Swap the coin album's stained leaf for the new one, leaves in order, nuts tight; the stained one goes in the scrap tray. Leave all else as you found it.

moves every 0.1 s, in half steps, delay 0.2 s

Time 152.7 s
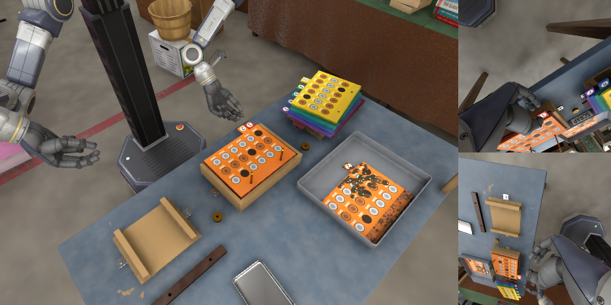C552 R415629352596520520480598496019t515530624i524564625m506564625r490540566l478540559e343632403 L504666425574513434510401491019t515470625i524436625m506436625r490459563l478460558e512588496

L572494577500484500500
L574498575500488498500
L576502573500490498500e516500589
L576502573498492498500e510504594
L576502573498492498500e505508596
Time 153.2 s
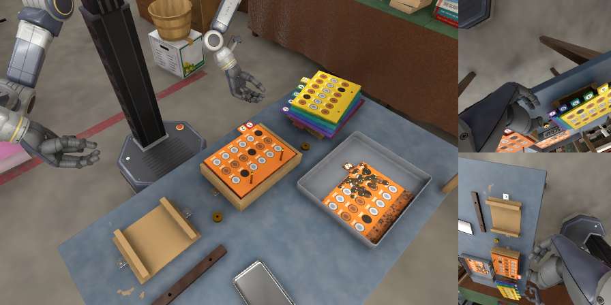C552 R415629352596520520480598496019t515530624i524564625m506564625r490540566l478540559e343632403 L524665446583514445511401493019t515470625i524436625m506436625r490459566l479460559e518583516

L577502570500492498500e498510594
L577504566500492498500
L573504559498494498500e489506569
L568502533498496498500e492512546
L558502505e498510510
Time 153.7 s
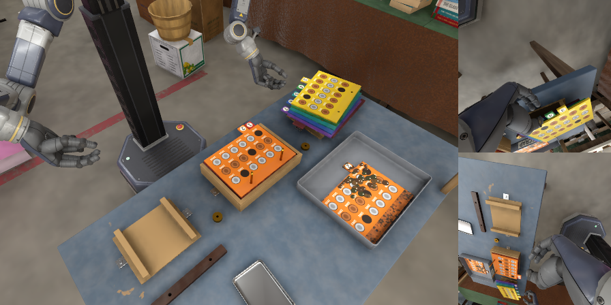C552 R415629352596520520480598496019t515530624i524564625m506564625r490540566l478540559e343632403 L545666465587512452510401494019t515470625i524436625m506436625r490459566l479460559e519584542

L547502486500498500500e503504488
L537502480
L525498483
L516496489
L506498496
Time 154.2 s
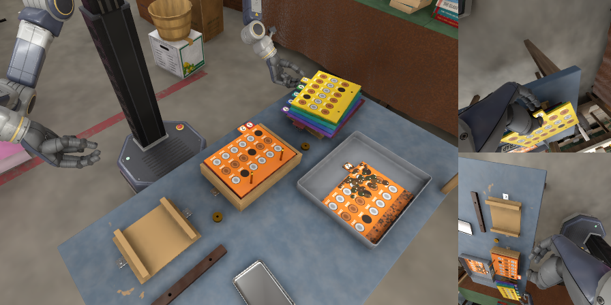C552 R415629352596520520480598496019t515530624i524564625m506564625r490540566l478540559e343632403 L561667467588511454510401495019t515470625i524436625m506436625r490459566l479460559e518586546

hold
hold
hold
L498500502500500498500t500494499i500504500m500504500
L498500502498500496500
L498498502498500496500t500495500i500504500m500504500
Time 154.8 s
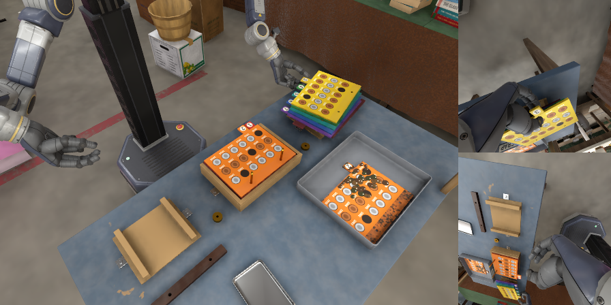C552 R415629352596520520480598496019t515530624i524564625m506564625r490540566l478540559e343632403 L563666465588511454510401495019t515470625i524436625m506436625r490459566l479460559e519586544

L498498502498500496500t500497500i500504500m500504500
L498498502496500496500t500497500i500502500m500504500
L498498502496500496500t500496500i500499500m500505500
L498496502496500498500m501500500
L500494502494500500500t500496500m500499500
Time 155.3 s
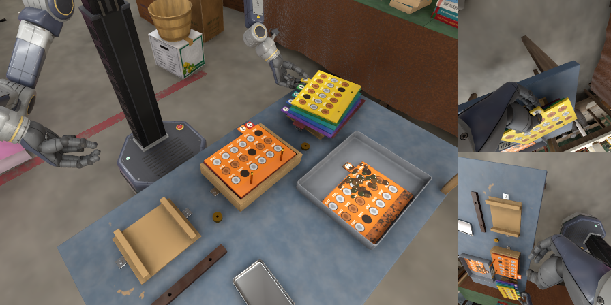C552 R415629352596520520480598496019t515530624i524564625m506564625r490540566l478540559e343632403 L563666465588507454506400497007t515463624i524441625m506442625r490459566l479460559e519589545

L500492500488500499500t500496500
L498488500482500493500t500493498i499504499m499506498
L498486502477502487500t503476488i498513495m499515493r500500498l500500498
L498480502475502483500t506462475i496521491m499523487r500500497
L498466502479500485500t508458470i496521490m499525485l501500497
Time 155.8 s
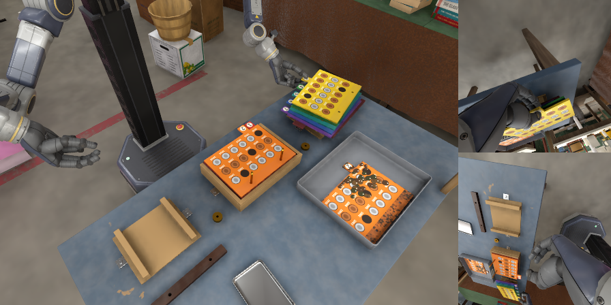C552 R415629352596520520480598496019t515530624i524564625m506564625r490540566l478540559e343632403 L563664465588500453504400507003t515459624i524440625m506440626r490459566l479460559e518593550

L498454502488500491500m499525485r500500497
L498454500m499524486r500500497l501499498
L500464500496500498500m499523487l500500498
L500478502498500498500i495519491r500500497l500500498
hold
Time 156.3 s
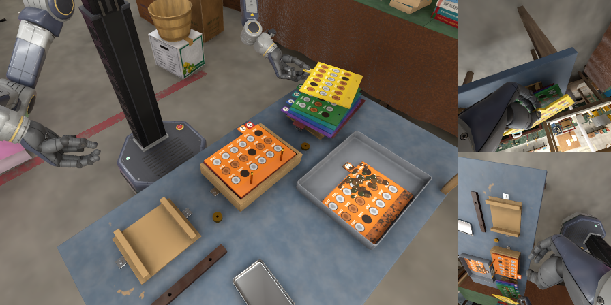C552 R415629352596520520480598496019t515530624i524564625m506564625r490540566l478540559e343632403 L563655465587485454494402521000t516457623i525444624m506443625r490459562l479460556e515598558

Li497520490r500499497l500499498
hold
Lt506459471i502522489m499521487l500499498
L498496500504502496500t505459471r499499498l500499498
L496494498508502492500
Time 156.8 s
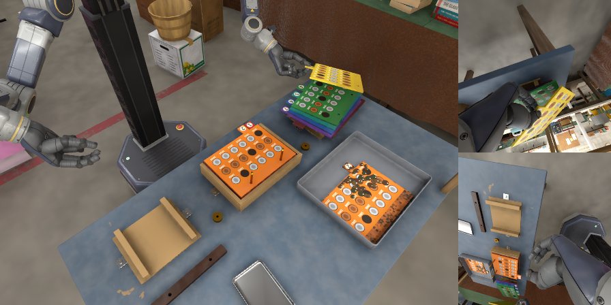C552 R415629352596520520480598496019t515530624i524564625m506564625r490540566l478540559e343632403 L563652465587484454494403522000t517457623i519442624m506444625r491459558l479459553e515596558

L492492496513504485500
L490492494519506483500
L490492494523508483500
L490490494521508483500
L485490489519508483500
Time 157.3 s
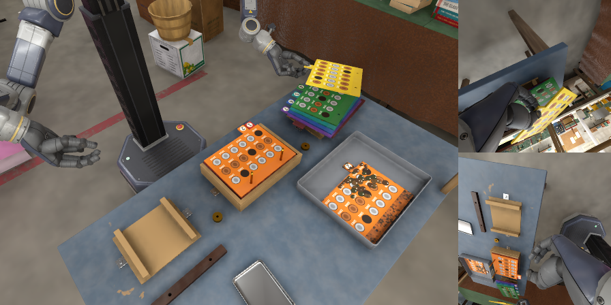C552 R415629352596520520480598496019t515530624i524564625m506564625r490540566l478540559e343632403 L561651464584482449486402511000t517457623i521442624m506444625r490458556l478458551e516594555

L479490483517510485500t504459472r500499500
L465494470512512489500
L452494454504514494500
L445496447500518498500
L443496445498518500500e506504458
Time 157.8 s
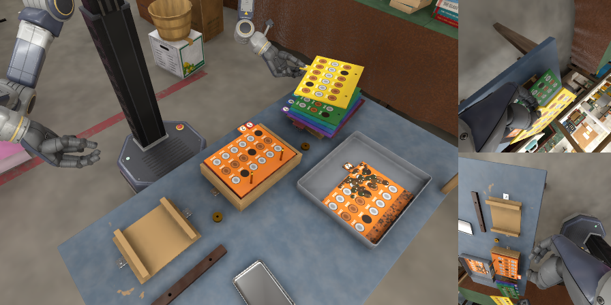C552 R415629352596520520480598496019t515530624i524564625m506564625r490540566l478540559e343632403 L556649459576481438473404496000t517457623i521443624m506444625r490457556l478458551e518589548

L441496445498518500500
L443496447498518498500t503459472
L454496458498514498500
L469496471500510500500
L485498487
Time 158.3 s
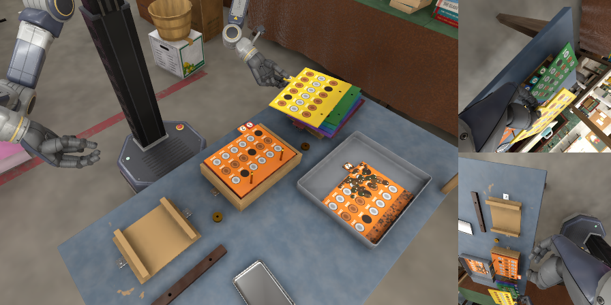C552 R415629352596520520480598496019t515530624i524564625m506564625r490540566l478540559e343633403 L540649443565481426472404500000t517457623i521443624m506444625r490457556l478458551e520591537

L496498498
L500498502498500498500
hold
Lt502459472
L498498500
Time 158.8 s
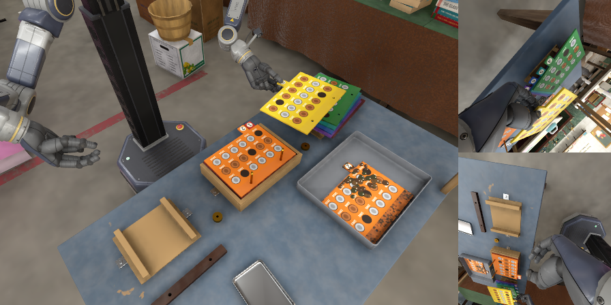C552 R415629352596520520480598496019t515530624i524564625m506564625r490540566l478540559e343633403 L536649438562481423472404501000t516457623i521443624m506444625r490457556l478458551e520591534

L488498491
L473498477498502500500
L452498458498504502500
L437500443500506502500
L429500435500508502500
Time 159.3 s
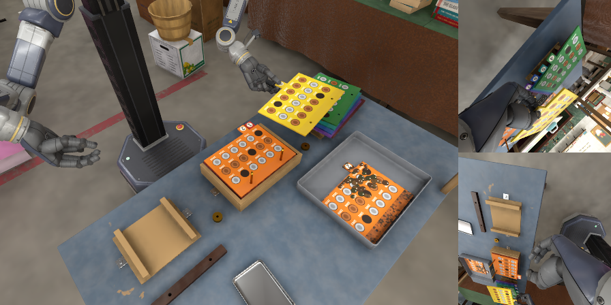C552 R415629352596520520480598496019t515530624i524564625m506564625r490540566l478540559e343633403 L533649436561481423472404502000t516457623i521443624m506444625r490457556l478458551e520592531

L429500435498508502500
L429500437498506504500
L429500437498506504500
L429498437498506502500t501459472e472514423
L433500439498506502500e468508425
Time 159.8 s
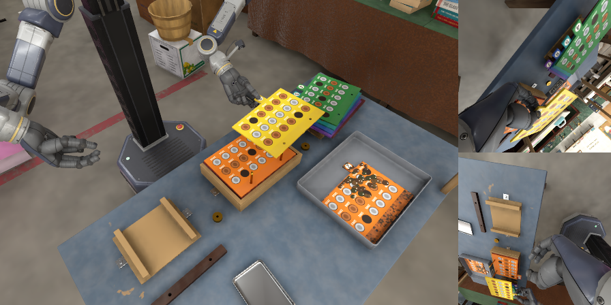C552 R415629352596520520480598496019t515530624i524564625m506564625r490540566l478540559e343633403 L515649418557483419476403503000t516457623i521443624m506444625r490457556l478458551e517598512

L446504451498506502500e471514443
L460510466
L479510485
L494508498500502500500
hold
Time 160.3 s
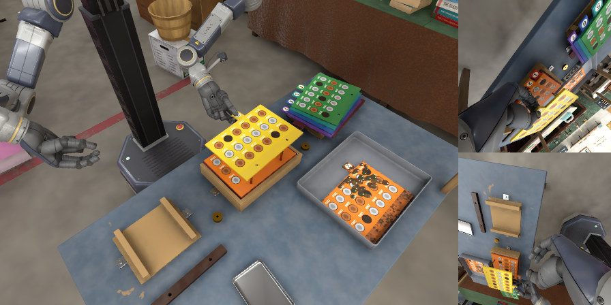C552 R415629352596520520480598496019t515530624i524564625m506564625r490540566l478540559e343632403 L498651403554484417478403505000t515457623i521443624m506444625r490457556l478458551e510602495

hold
L500498502
hold
hold
L500506504494504504500t500459473i498521490
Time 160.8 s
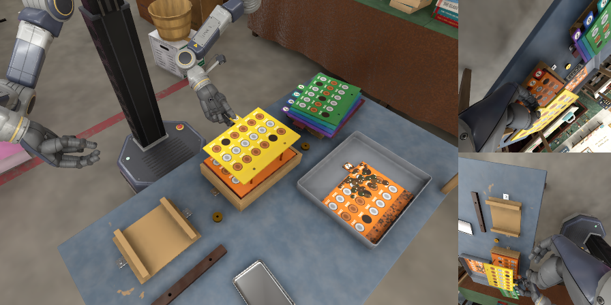C552 R415629352596520520480598496019t515530624i524564625m506564625r490540566l478540559e343632403 L498652402553485416478402504000t515457623i521443624m506444625r490457556l478458551e509603494

L502512504492506506500
L502510504494504504500i497519491
L502506502t502458471i495513494
L500504502i495509496
L500504502
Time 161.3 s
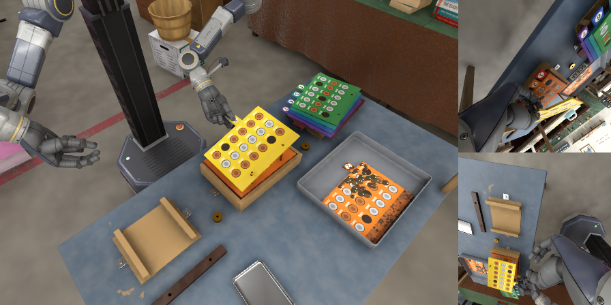C552 R415629352596520520480598496019t515530624i524564625m506564625r490540566l478540559e343632403 L498654402551484415482402508000t513458624i527447623m506443625r490457556l478458551e510604496

L500504502t505458472i496514494m499524486
L500502500
L500502500500498500500
L498500502500496500500i496515493
L498500504500500500500
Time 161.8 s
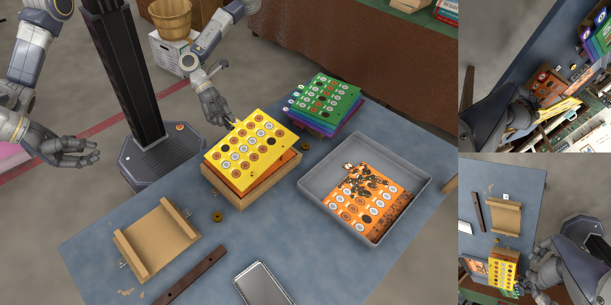C552 R415629352596520520480598496019t515530624i524564625m506564625r490540566l478540559e343632403 L498656402551484416482402508000t512457623i524445624m505443625r490457556l478458551e510605496

L500502504500504500500
L502500504500506498500
L502500502500506498500t506459472
L502502500502502500500
L502504500502496500500
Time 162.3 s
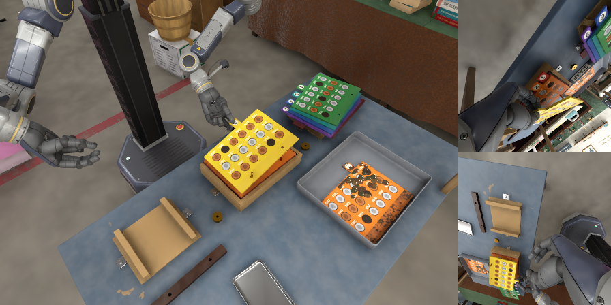C552 R415629352596520520480598496019t515530624i524564625m506564625r490540566l478540559e343632403 L498657402550485415482402507000t512458623i524445624m505443625r490457556l478458551e510605496

L498502500502494500500
L496502502502494500500
L498502504502498498500t507459472i496516492
L498504506502504498500
L500502506502506500500
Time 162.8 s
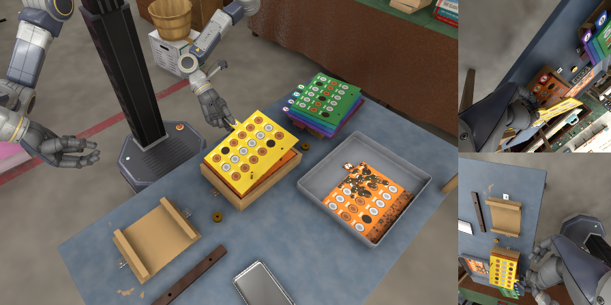C552 R415629352596520520480598496019t515530624i524564625m506564625r490540566l478540559e343632403 L497658402553487416482402503000t513457623i525445624m505443625r490457556l478458551e509605495

L502502504502506500500i493513494
L502502502502502500500
L500502502500496500500t507458472i494515493
Li497518491m499524485
L498500500
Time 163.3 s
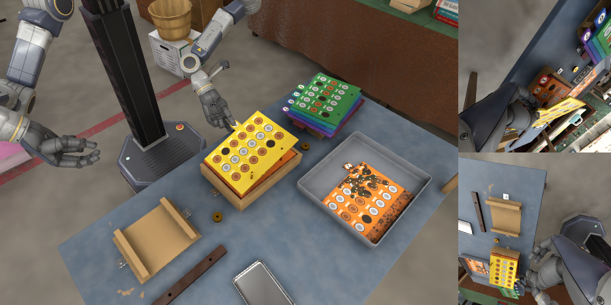C552 R415629352596520520480598496019t515530624i524564625m506564625r490540566l478540559e343632403 L498659402550489414482402502000t512457623i522445624m505443625r490457556l478458551e510605495

hold
Lt509459472i499519490
hold
L500498502496500500500
L500498502492502500500i495516492
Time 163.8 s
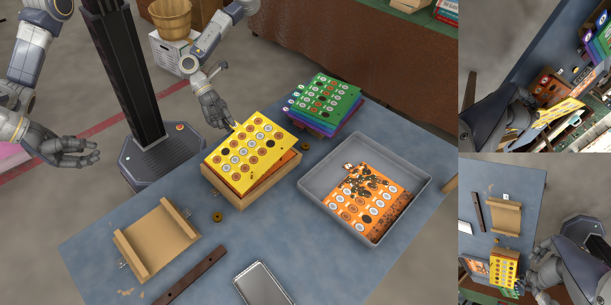C552 R415629352596520520480598496019t515530624i524564625m506564625r490540566l478540559e343632403 L498659402551489415482402502000t513458623i523445624m506443625r490457556l478458551e509605495

L502496504488502501500t507458471i495515493
L502494504484502503500i497517492
L500488502486502503500t509458472i499518491
L498480502t508458471i494514493
L500474502
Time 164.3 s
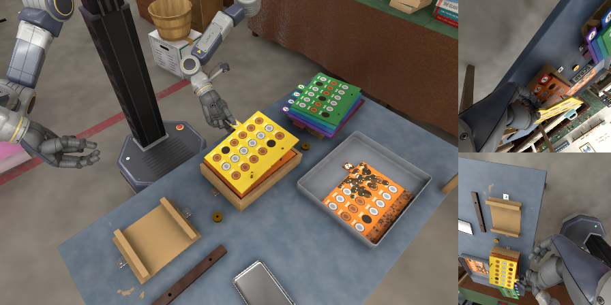C552 R415629352596520520480598496019t515530624i524564625m506564625r490540566l478540559e343632403 L498659402550482415483402511000t514458623i528447623m506443625r490457556l478458551e510607497

L500474502502498498500i498518491
L500478502504498498500
L498484502504500498500
hold
L500496502500500500500
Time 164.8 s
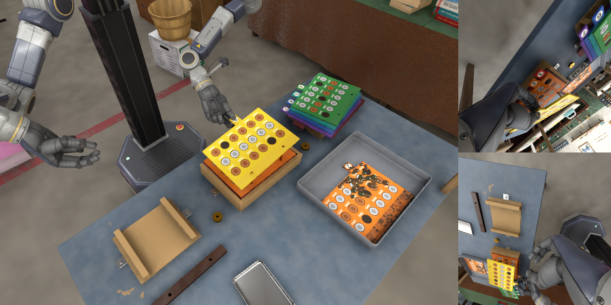C552 R415629352596520520480598496019t515530624i524564625m506564625r490540566l478540559e343632403 L498653402551483416482402509000t514458623i521445624m506444625r490457556l478458551e511604497

hold
hold
L502502504494502502500
L504508504490502504500
L502510506490500504500
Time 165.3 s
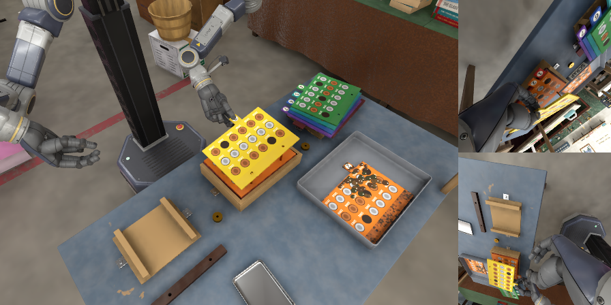C552 R415629352596520520480598496019t515530624i524564625m506564625r490540566l478540559e343632403 L498653402551484415483402509000t514458623i521445624m506444625r490457556l478458551e511603497

L500508504492500502500
L498506502492500502500
L498506502492498502500
L502506504494500502500
L506502506494504502500
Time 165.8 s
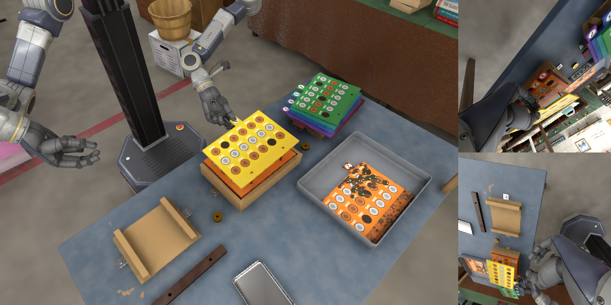C552 R415629352596520520480598496019t515530624i524564625m506564625r490540566l478540559e343632403 L498655402551480417487402516000t514458623i521444624m506444625r490457556l478458551e511607499

L502502504494502502500
L496504500496498502500
L496504500496498502500
L500504502496502502500
L502502504496502502500
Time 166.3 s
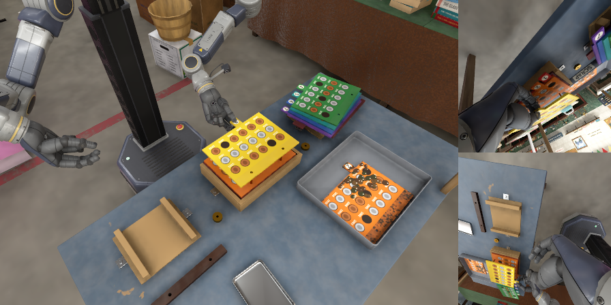C552 R415629352596520520480598496019t515530624i524564625m506564625r490540566l478540559e343632403 L498657403552478418489402519000t514458623i521444624m506444625r490457556l478458551e511610500

hold
hold
hold
L500498500502498498500
L500500498
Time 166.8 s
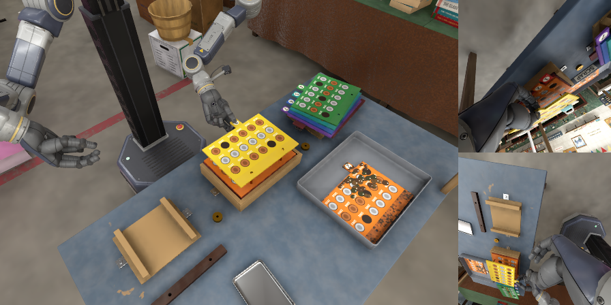C552 R415629352596520520480598496019t515530624i524564625m506564625r490540566l478540559e343632403 L498658403552478418491403521000t514458623i521444624m506444625r490457556l478458551e511611501

L500500500502496498500
L500502504504494500500
L498502504504498500500
L498502506502504500500
L500502504502506500500
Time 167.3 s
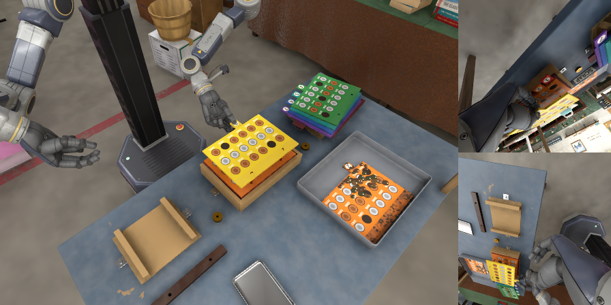C552 R415629352596520520480598496019t515530624i524564625m506564625r490540566l478540559e343632403 L498658402555480419489402517000t514458623i521444624m506444624r490457556l478458551e510611499

L502502502502506498500
L502502502502502500500
L500502502502496500500
hold
hold
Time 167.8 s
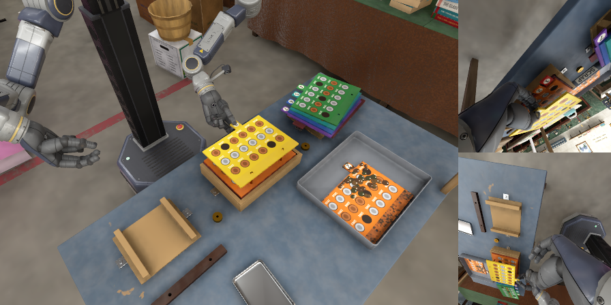C552 R415629352596520520480598496019t515530624i524564625m506564625r490540566l478540559e343632403 L498659403552482416489402514000t514458623i521444624m506444624r490457556l478458551e511610500

L500500502
hold
L500498502
L502498500
L502498498500500500500
L500498500500496500500
